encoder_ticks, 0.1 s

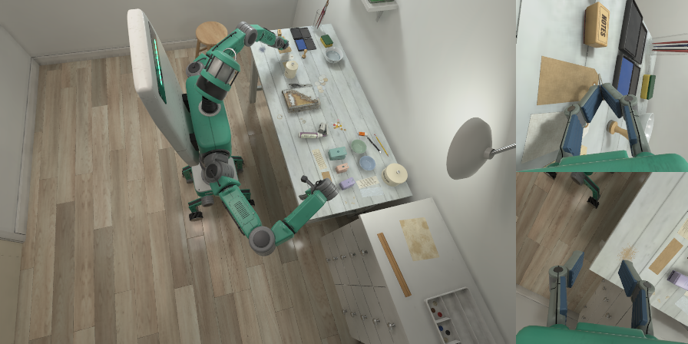R joints 127 75 62 105 116 93 -80, 417 -446 234, -9 24 -97, 94 35 0, 50. L joints 104 32 -6 54 17 5 -107, 704 714 49, 66 43 -62, 51 34 79, 1. Torso joints 241. Base. Camera 4 -739 1441, 16 35 -92, 97 -25 7
3499,2901,2757,3248,3368,3111,1135,50,3235,2409,1979,2668,2238,2101,832,1,241,0,0,2048

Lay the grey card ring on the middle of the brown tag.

3498,2900,2757,3248,3368,3111,1136,50,3231,2414,1987,2670,2232,2108,831,0,241,0,0,2048
